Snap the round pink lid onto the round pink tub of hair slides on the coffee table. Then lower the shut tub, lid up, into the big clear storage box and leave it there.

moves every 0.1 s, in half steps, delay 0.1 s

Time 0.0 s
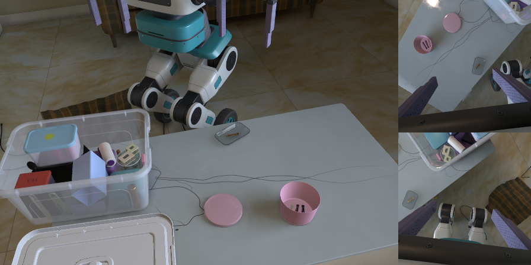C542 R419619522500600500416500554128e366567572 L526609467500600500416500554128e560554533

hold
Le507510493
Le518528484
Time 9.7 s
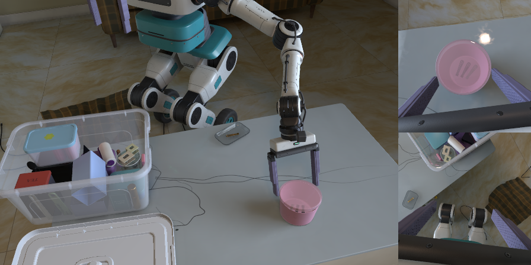C542 R419619522500600500416500554128e365567572 L566712415511591459403500474123e568630514

L502504496512500504500
L501504497514500503500
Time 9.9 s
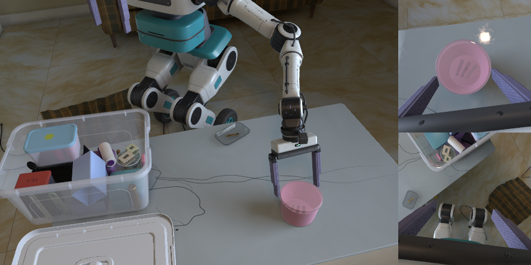C542 R419619522500600500416500554128e365567572 L566712414510592462403500474123e566632513

L499506498514500503500
L497510499508500502500
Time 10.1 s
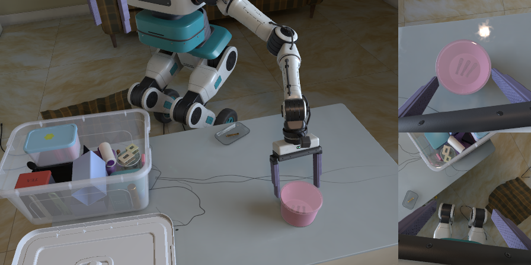C542 R419619522500600500416500554128e365567572 L566713414509594467403500474123e563633510

L498512501
L499514503
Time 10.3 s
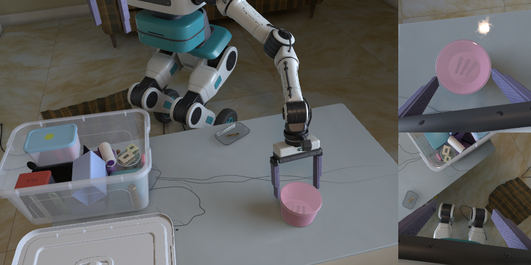C542 R419619522500600500416500554128e365567572 L566714414508595470403500474123e560635508

L499518506
L499522506503500501500
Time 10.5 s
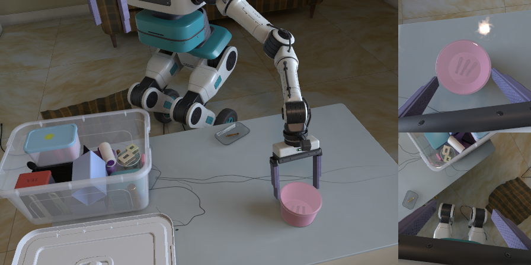C542 R419619522500600500416500554128e365567572 L566714414509595469403500474123e560635508

L499526506
hold
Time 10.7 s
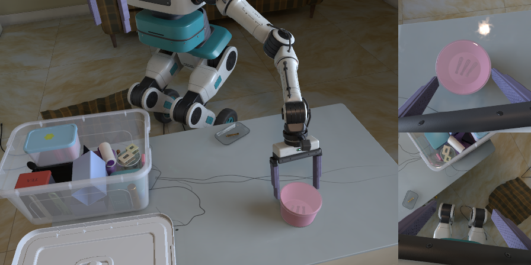C542 R419619522500600500416500554128e365567572 L566714414509595469403500474123e560635508

hold
L497516507
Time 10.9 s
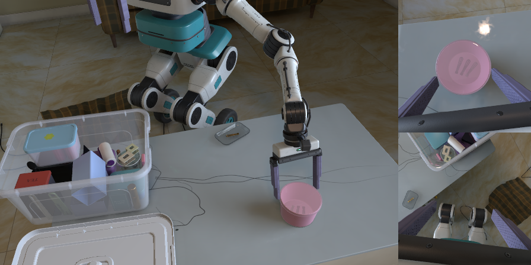C542 R419619522500600500416500554128e365567572 L566714414509594468403500474123e560635508

L494504509
L485484510
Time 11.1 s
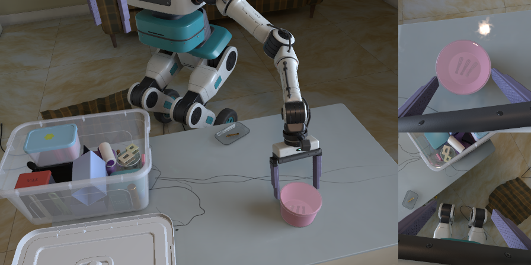C542 R419619522500600500416500554128e365567572 L566714414509595469403500474123e560635508

L474458507
L458434506500508500500
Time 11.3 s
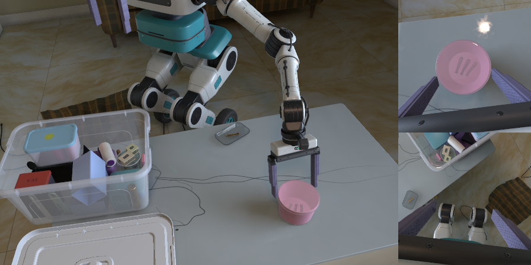C542 R419619522500600500416500554128e365567572 L564712415508595470403500474123e561634509

L444426510500518500500
L434428512500528500500
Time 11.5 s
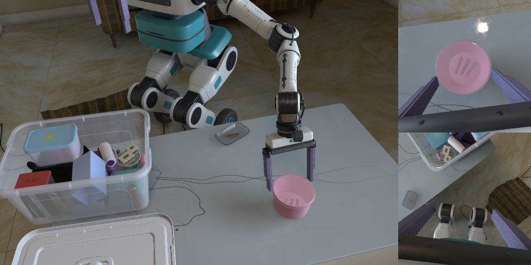C542 R419619522500600500416500554128e366567572 L559704416508595470402501478123e563631510

L427430512501534502500
L425432513501534502500
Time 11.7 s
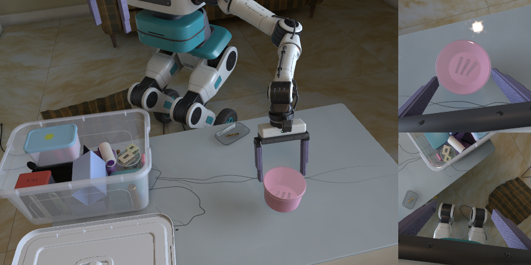C542 R419619522500600500416500554128e366567572 L551696417504595469401501489123e566627511

L422432513501534502500
L421436514501536502500
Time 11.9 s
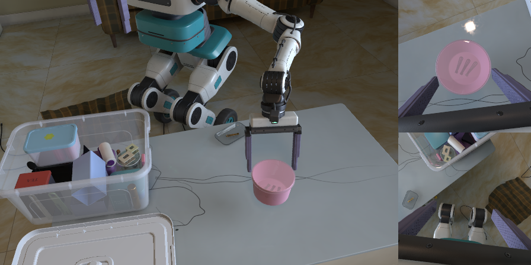C542 R419619522500600500416500554128e366567572 L543689418500595469400501502123e567624511

L421438514500536500500
L417442516500534500500
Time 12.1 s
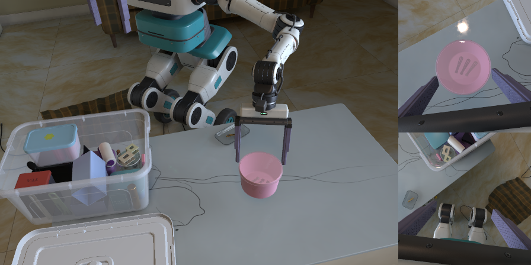C542 R419619522500600500416500554128e366567572 L534682420496595470401501516123e566623510

L414444515500534500500
L414448515501534502500
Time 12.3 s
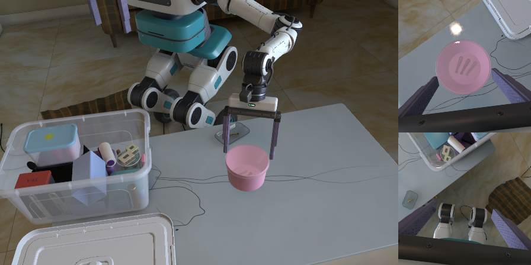C542 R419619522500600500416500554128e366567572 L525675422492595470404501529123e565624508

L413452516501536502500
L408458517498536501500
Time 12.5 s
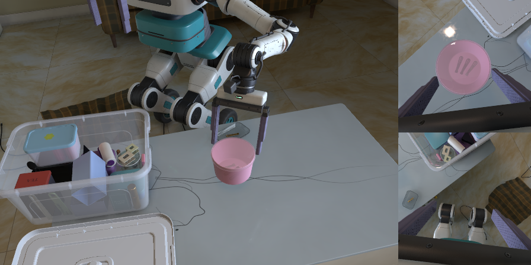C542 R419619522500600500416500554128e366567572 L515670423488595472409500541123e561625505

L407462518498534501500
L405464519501534502500
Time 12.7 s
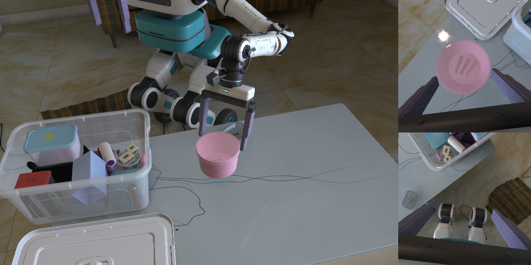C542 R419619522500600500416500554128e366567572 L505665425484595473415501553123e557627502

L405468519501534502500
L402474518500534500500
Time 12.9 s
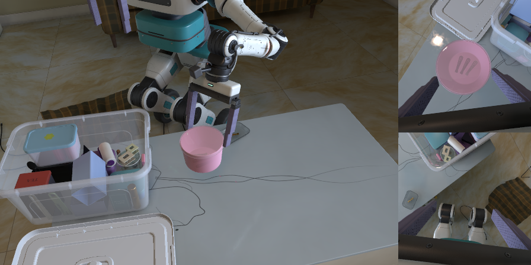C542 R419619522500600500416500554128e366567572 L495661427481595476423500564123e551628498

L402478518500534500500
L401482519500534500500
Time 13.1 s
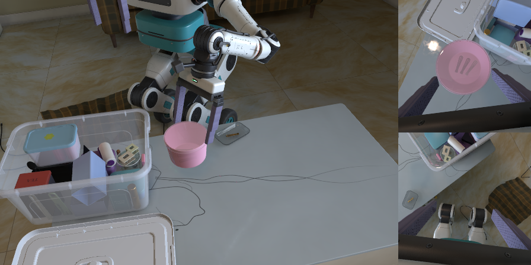C542 R419619522500600500416500554128e366567572 L484659429478595479432501574123e544629494

L402484521499534503500
L402488521499534503500
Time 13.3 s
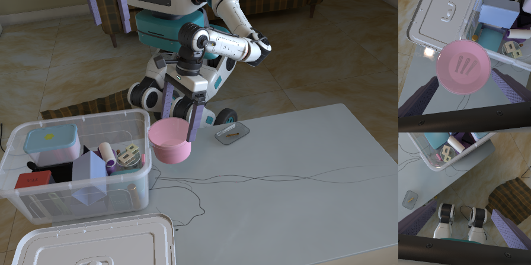C542 R419619522500600500416500554128e366567572 L473657431475595482443500582123e537629491

L402490521498536501500
L401494519500536500500
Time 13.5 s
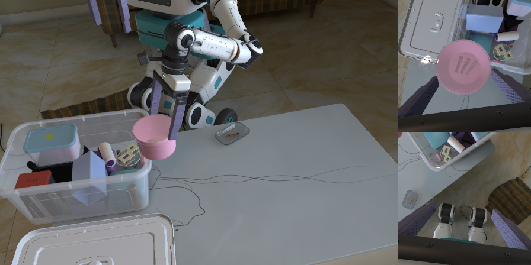C542 R419619522500600500416500554128e366567572 L462656433473595486454500589123e530629488

L401498519500534500500
L402500521498532501500
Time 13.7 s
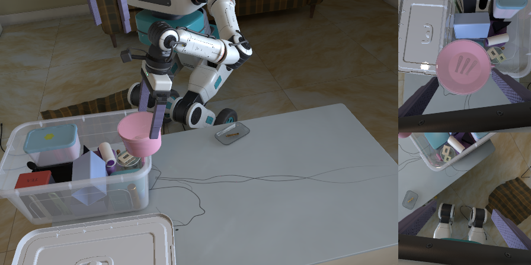C542 R419619522500600500416500554128e366567572 L451655435471595490467500594123e521628486

L406500521498530501500
L420502516499520503500
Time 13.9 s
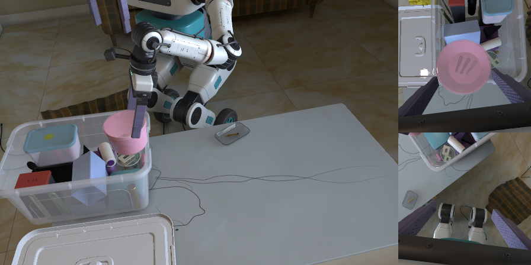C542 R419619522500600500416500554128e366567572 L440655438470595493478500598123e513627485

L436502511499508503500
L457500507
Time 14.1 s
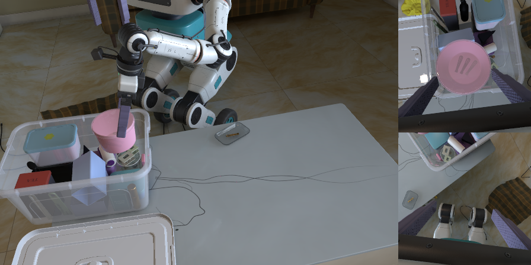C542 R419619522500600500416500554128e366567572 L432656439469595495485500599123e506626485

L474500505500500500500
L489500502
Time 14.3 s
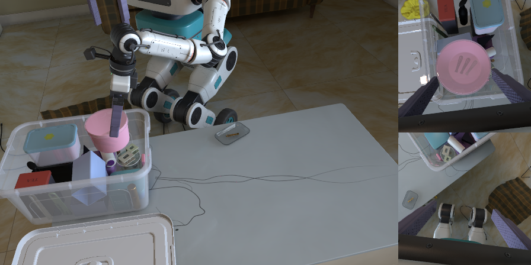C542 R419619522500600500416500554128e366567572 L428655440469595495485500599123e502625485

hold
hold
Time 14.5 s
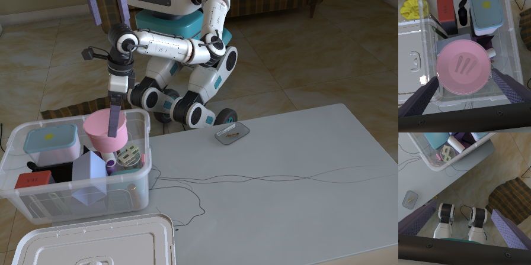C542 R419619522500600500416500554128e366567572 L427656440469595495485500599123e501625485

L500500500
hold
L503506498
L509514496
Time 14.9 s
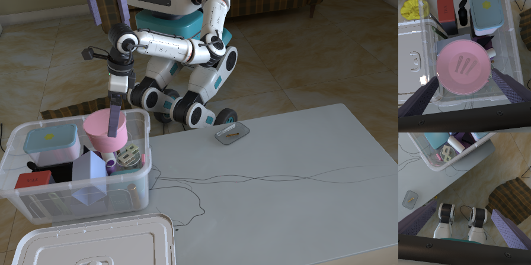C542 R419619522500600500416500554128e365567572 L427656440469595495485500599123e501625485

L516528492
L520542490
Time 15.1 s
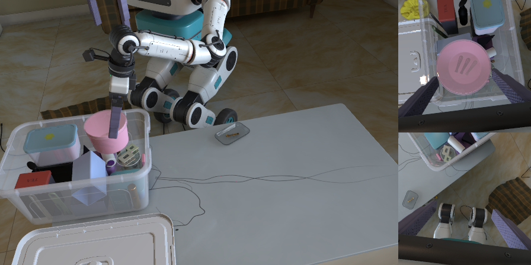C542 R419619522500600500416500554128e366567572 L428657439469595495485500599123e502626485

L516560492
L509572496
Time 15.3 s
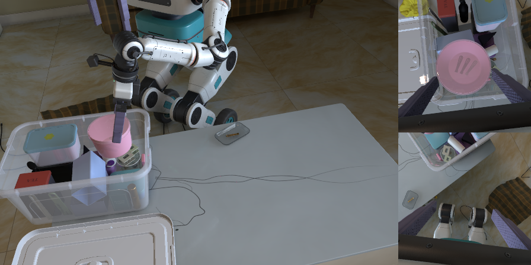C542 R419619522500600500416500554128e365567572 L430662438469595495485500599123e504628485

L505580497
L502580499e514530510
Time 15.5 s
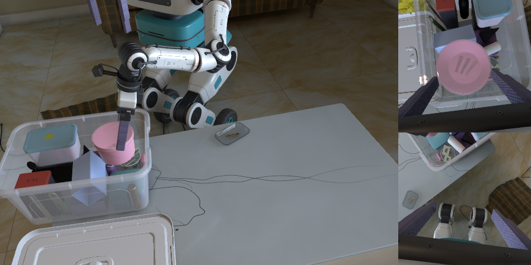C542 R419619522500600500416500554128e365567572 L431670438469595495485500599123e506632486

L500580500
L500578500
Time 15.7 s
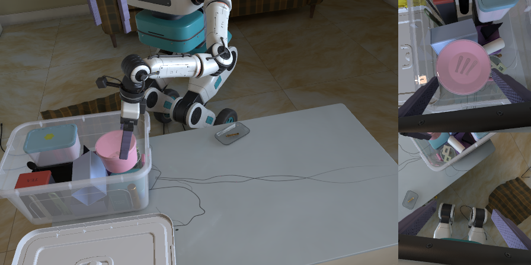C542 R419619522500600500416500554128e365567572 L431679438470595495485500599123e507635488

L498574501
L500564500
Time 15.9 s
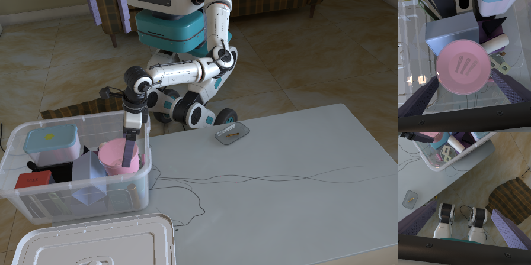C542 R419619522500600500416500554128e365567572 L431687438469595495485500599123e508639489

L502546499
L500530500
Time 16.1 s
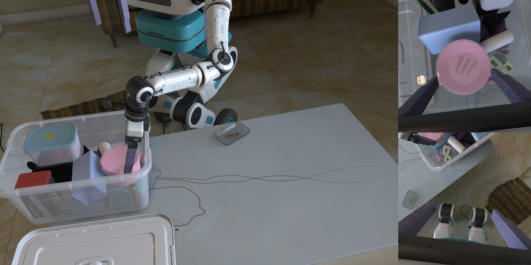C542 R419619522500600500416500554128e365567572 L431695438469595495485500599123e507641490

L500518500
L500510500
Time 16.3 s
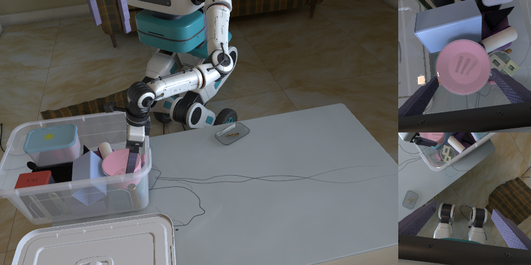C542 R419619522500600500416500554128e365567572 L431698438469595495485500599123e507643491

L500506500
L498506501
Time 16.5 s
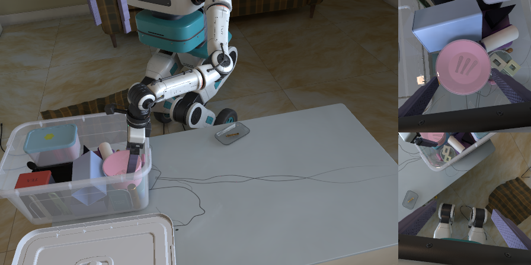C542 R419619522500600500416500554128e365567572 L431700438469595495485500599123e507643491

L500506500
L500504500
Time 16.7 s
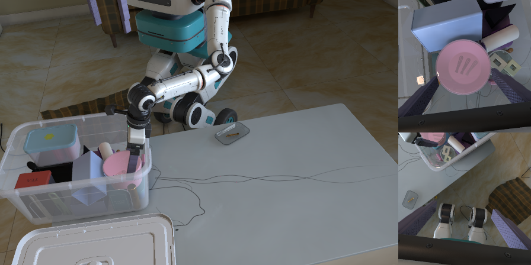C542 R419619522500600500416500554128e365567572 L431700438469595495485500599123e507643491

L500504500
L500504500
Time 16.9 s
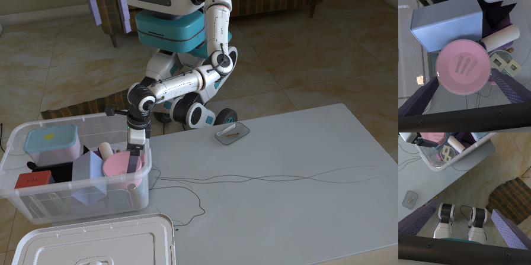C542 R419619522500600500416500554128e366567572 L431701438469595495485500599123e507644492

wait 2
L500504500500500500510
hold
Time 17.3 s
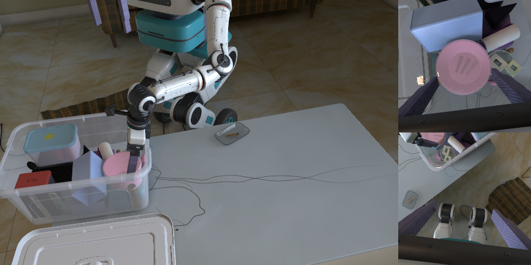C542 R419619522500600500416500554128e366567572 L431701438469595495485500599123e507644492

hold
hold
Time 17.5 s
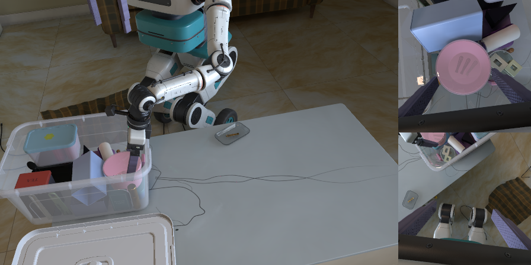C542 R419619522500600500416500554128e366567572 L431701438469595495485500599128e507644492

hold
L500498500
L500494500
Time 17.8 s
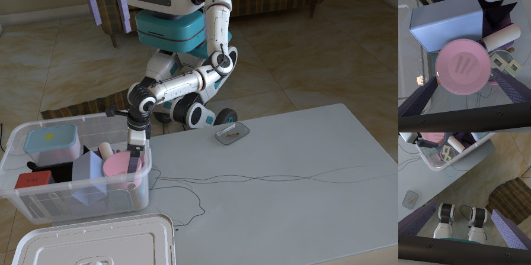C542 R419619522500600500416500554128e366567572 L431702438469595495485500599128e507644492

L500486500
L500472500
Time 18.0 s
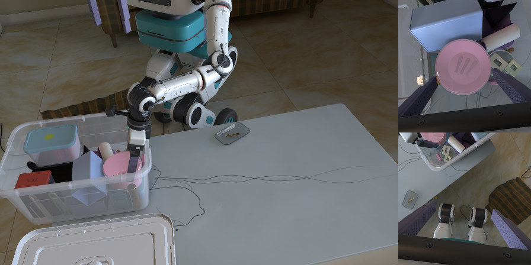C542 R419619522500600500416500554128e366567572 L431701438469595495485500599128e507644492

L500456500
L500436500
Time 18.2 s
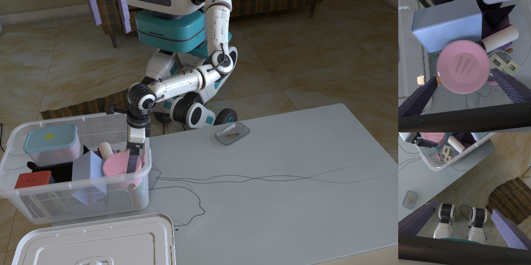C542 R419619522500600500416500554128e366567572 L431698438469595495485500599128e507643491

L500418500
L500410500
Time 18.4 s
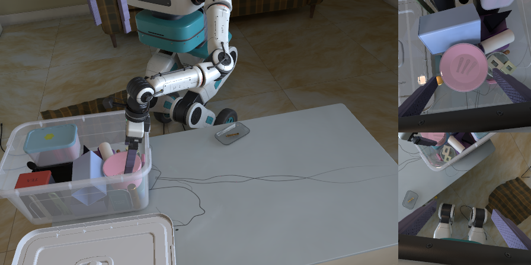C542 R419619522500600500416500554128e366567572 L431692438469595495485500599128e508641490

L500408500
L500416500
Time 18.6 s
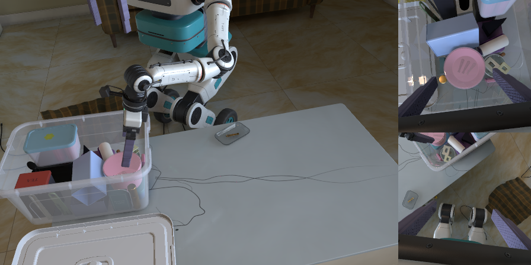C542 R419619522500600500416500554128e366567572 L431682438469595495485501599128e507637488

L500430500
L498450501
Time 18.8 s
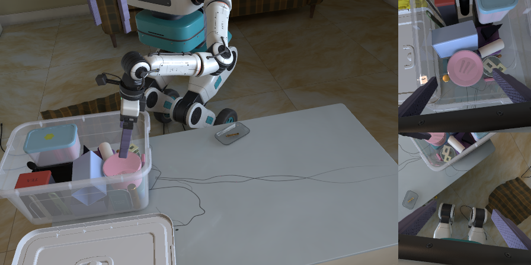C542 R419619522500600500416500554128e366567572 L431672438469595495485501599128e506633487

L500468500
L500482500
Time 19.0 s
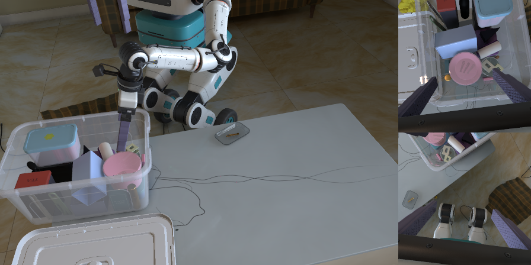C542 R419619522500600500416500554128e366567572 L431666438469595495485500599128e505630486

hold
hold
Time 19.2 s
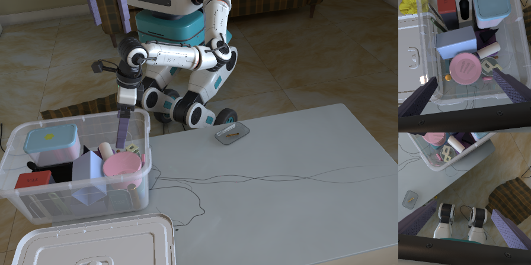C542 R419619522500600500416500554128e366567572 L431664438469595495485500599128e505629486

hold
hold
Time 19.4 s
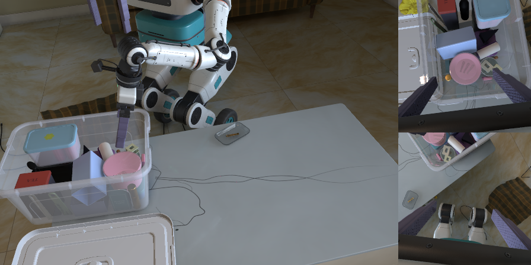C542 R419619522500600500416500554128e366567572 L431664438469595495485500599128e505629486

hold
hold
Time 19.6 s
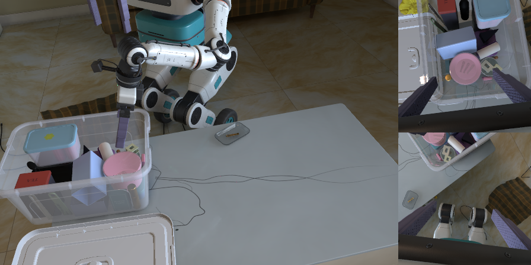C542 R419619522500600500416500554128e366567572 L431664438469595495485500599128e505629486

hold
hold
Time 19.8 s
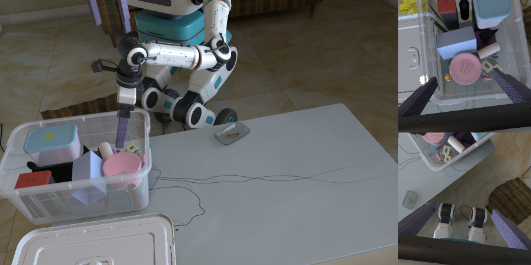C542 R419619522500600500416500554128e366567572 L431664438469595495485500599128e505629486

hold
hold
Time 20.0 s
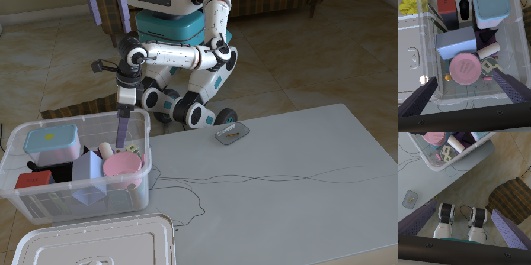C542 R419619522500600500416500554128e366567572 L431664438469595495485500599128e505629486

done
